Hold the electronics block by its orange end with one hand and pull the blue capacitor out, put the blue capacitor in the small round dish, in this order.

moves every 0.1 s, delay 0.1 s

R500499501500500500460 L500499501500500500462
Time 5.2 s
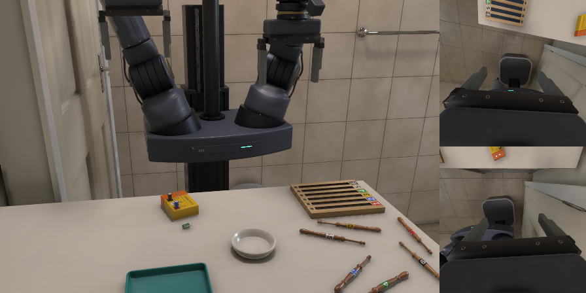C520 R455526452500600500403500477110e419468522 L536540454500600500403500477110e561469527

R503503496500499500460 L492503500498499499500
R507508487500499500460 L479508499496499499500
R510513476500497500500 L466513496493498498500
R513517469499496500500 L458516494489496496500
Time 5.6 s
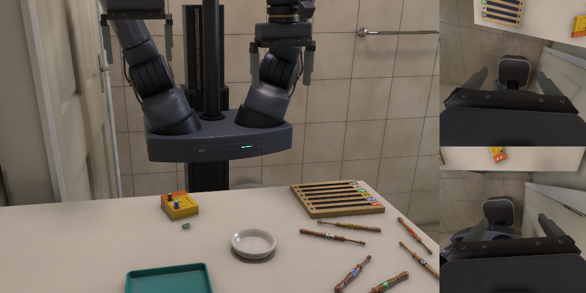C520 R458529447500600500403500475095e420469515 L527543453502600494403501475093e558469526

R515520466499495500460 L453518493487495495500
R515521465499495500460 L451519492486495495500
R515521465500495500460 L453519490486495496500
R516523464500494500472 L452520489486495496500
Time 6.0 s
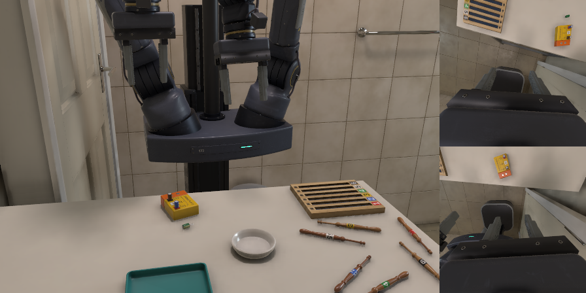C520 R464538431500600501405500468037e424473498 L507552449511596476405502467072e545469523

R516524465499494500500 L454520486486495495500
R516524466499495500500 L455521485486495495500
R515525467499495500500 L457522482486495495500
R515527468499495500500 L459523479486495495500
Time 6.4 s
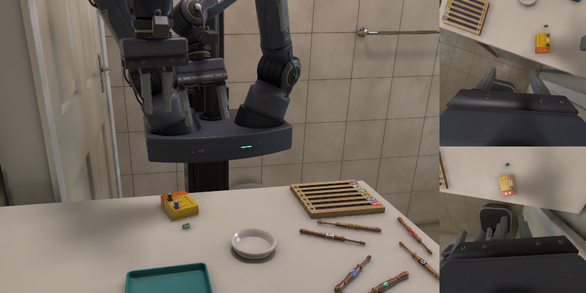C520 R471549416500600501408500460024e431481482 L487561441521588458409503460072e522475518

R513528470499495500500 L463523474486496496500
R513529473499495499500 L468524469486496496500
R511529478499496500500 L478524466489497497500
R508528483 L489522466494498498500
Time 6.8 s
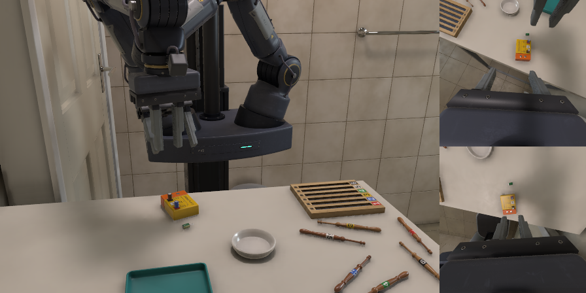C520 R476560405500600500411500454024e435488472 L474571430529579445411501454072e506485514

R507524489 L498517469
R504520495 L504512475
R501513499 L505506484
hold
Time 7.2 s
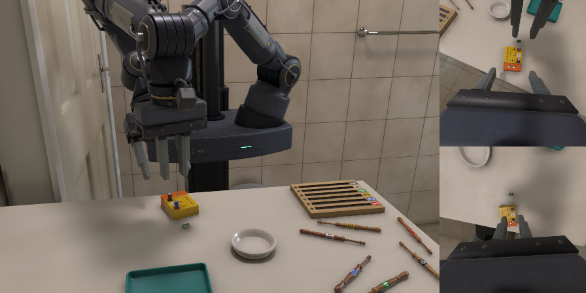C520 R478571400500600500412500453024e439494466 L473578418530577443412500453072e499496506

L501499500
hold
R501499501
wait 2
R502498502 L502498502
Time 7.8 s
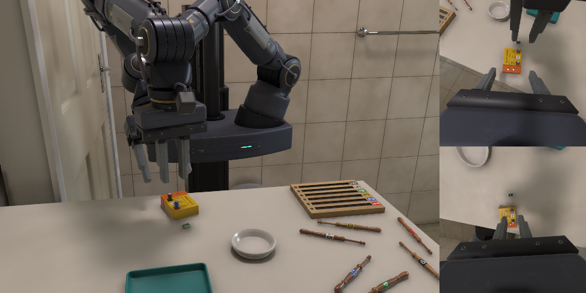C520 R478572400500600500412500453024e439495466 L473578417530577443412500453072e499497505

hold
hold
hold
R500505502 L502509498
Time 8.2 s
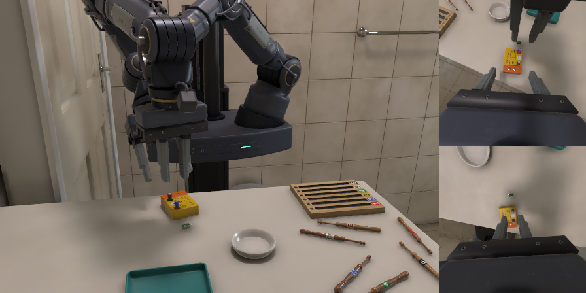C520 R478571400500600500412500453024e439495466 L473578417530577443412500453072e499497505

R501511502 L504518495
R501514501500500499500 L505521493
R501513501e497508494 L505518494500500500460
R501512502 L503513497500501500460
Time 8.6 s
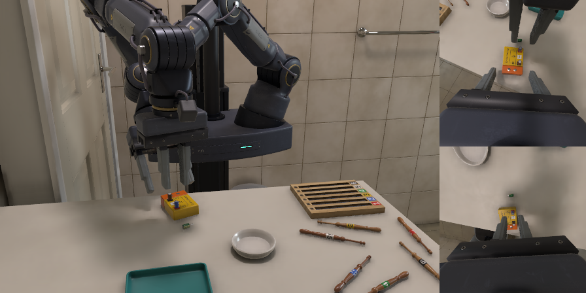C520 R478576400500600500411500453024e438496465 L474585414530577443412500453072e498501502

R500510502 L503509499500500500460
R500505501 L502503500499500500460
L501500501500500500460
R501499501 L501500501500500500490
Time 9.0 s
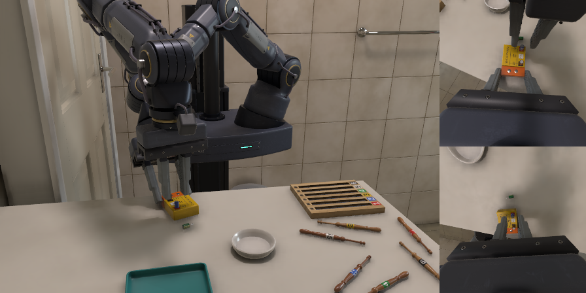C520 R478580400501600500412501453024e438497464 L475588414530576443411500454049e497503501

L501500501500500500490
L501500501500500500490
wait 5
R501503501
R501507501500500501500
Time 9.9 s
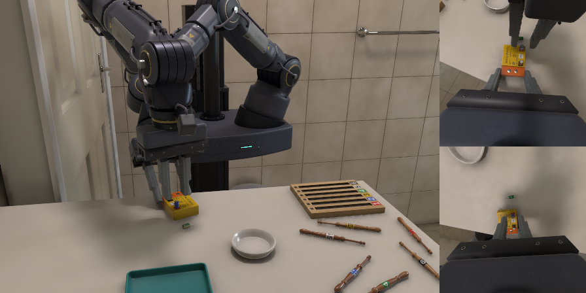C520 R478580400501600500412501453024e438498464 L475588414530577443412500453049e497503501

R500510501
R500509501500500500476
R500507501
R501505501
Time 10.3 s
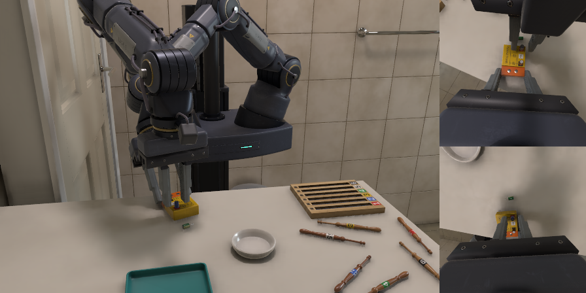C520 R478584400500600500411500453024e438499463 L475588414530577443412500453049e497503501

R501502501500500501500
hold
hold
hold
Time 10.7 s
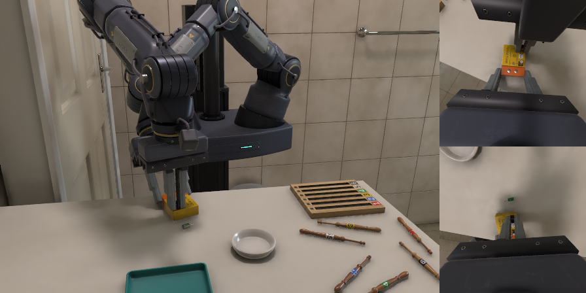C520 R478585400499600500411500453007e438500462 L475588414530577443411500453049e497503501

R501497501
R501495501
R501492501
R501490501
R501489501
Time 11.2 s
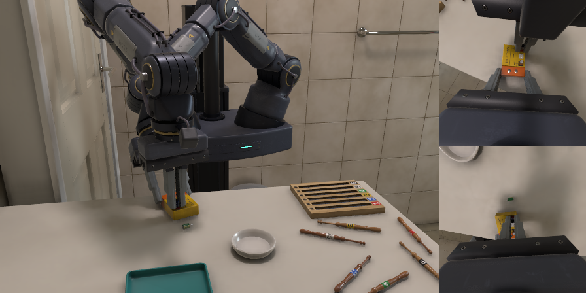C520 R478584400499600500411500453007e438499463 L475588413530576443412500453049e497503501

R500489501
R500488501
R501488501
R501492501
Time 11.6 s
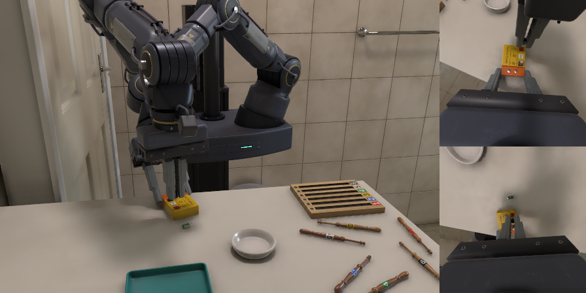C520 R478579400500600500412500453007e439497464 L475588414530577443412500453049e497503501

hold
hold
hold
R511499494497500498500
R521498486493500496500
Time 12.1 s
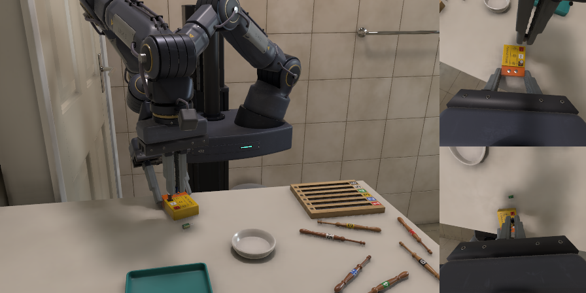C520 R478578400500600500411500453007e439497464 L475588414530577443412500453049e498503501

R528498481489500494500
R531499478485500493500
R532500477484500492500
R533501477483500491500
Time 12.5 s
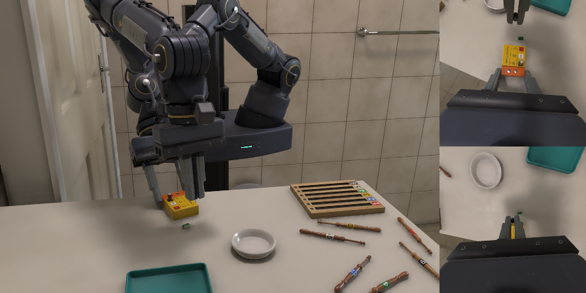C520 R490577391509598482411500454007e443498463 L475588414530577443412500453049e497503501

R532501477483500492500
R531502478484500492500
R528504480485500492500
R523506483487500494500e508507494
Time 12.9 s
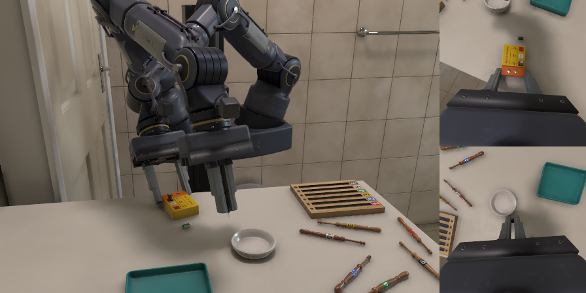C520 R504579381521590461411500454007e447499462 L475588414530577443412500453049e497503501

R518508488491500495500
R513510492494500496500
R507507496496500498500
R503502500
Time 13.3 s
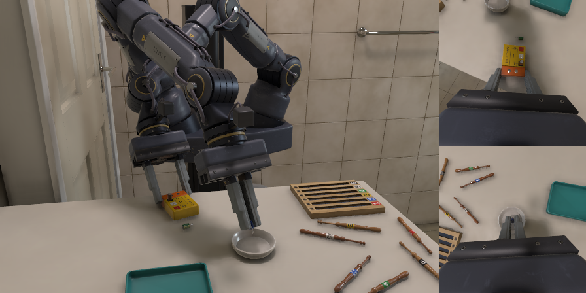C520 R511583375526583450411500454007e450502460 L475588414530577443412500453049e497503501

hold
hold
R500505501
R500510501
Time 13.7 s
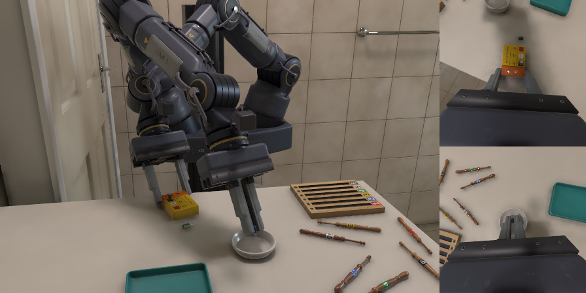C520 R511584375527582450411500454007e450502460 L475588414530577443412500453049e497503501

R500511501
R501508501
R501505502
hold
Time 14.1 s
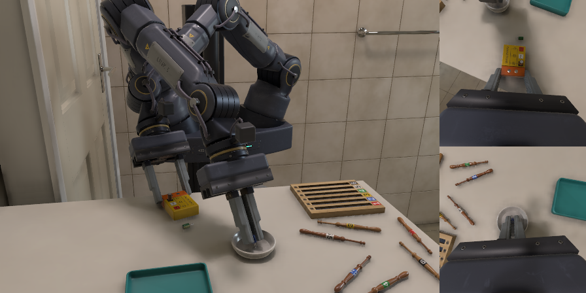C520 R511588375527582449411500454007e451504459 L475588414530577443412500453049e497503501

hold
R500499501500500500517 L500500501500500500527
hold
hold
R501499501
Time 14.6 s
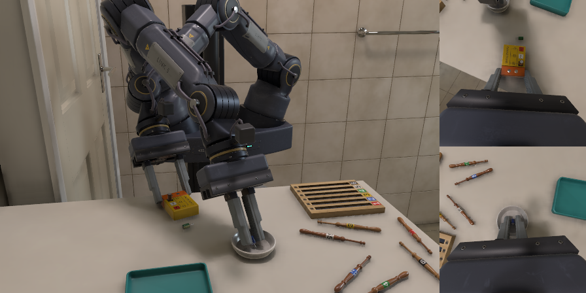C520 R511588375527582450411500454024e451504459 L475588414530577443412500453049e497503501

hold
L501499501
hold
L501498501
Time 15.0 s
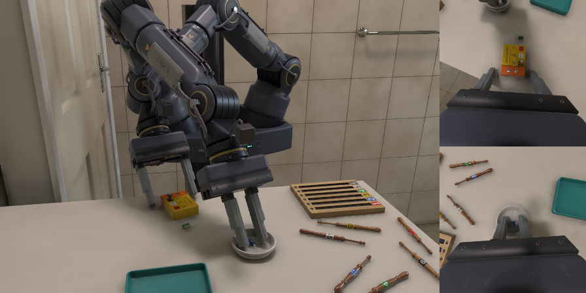C520 R511588375527582450411500454024e451504459 L475589414530577443412500453076e497503501

R501494501 L499495505
R501485501 L495491512
R501474501 L495486522
R500464502 L500480530
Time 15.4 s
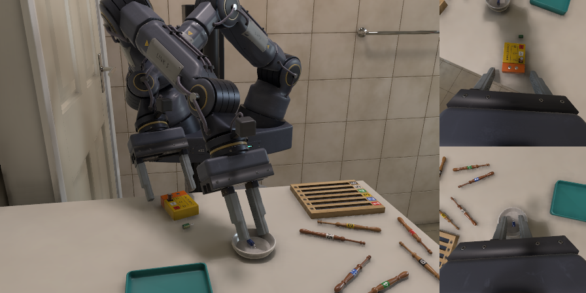C520 R511582375527582450411500454024e450501460 L473586418530577443411500454076e497499505

R501461502 L512481529
R501462501 L524487521
R501473500 L525494512
R501487500 L513498505
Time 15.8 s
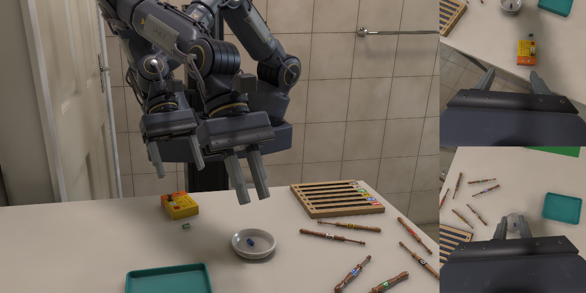C520 R511567375527582449411500454024e448497464 L481580427530577443411500454076e501489512

L503499502
hold
hold
hold
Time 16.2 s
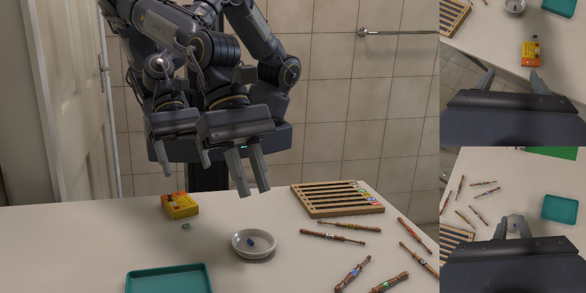C520 R511567375527582450411500454024e448496464 L481580428530577443412500453076e501489512

hold
hold
hold
hold
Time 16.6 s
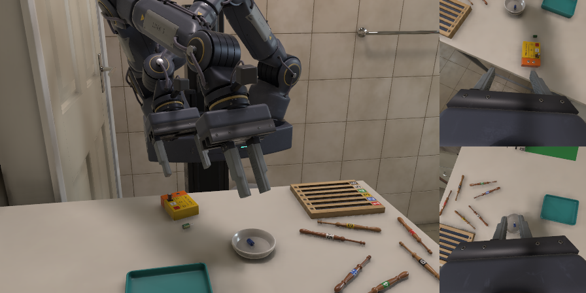C520 R511567375527582450411500454024e448496464 L481580428530577443412500453076e501489512

hold
hold
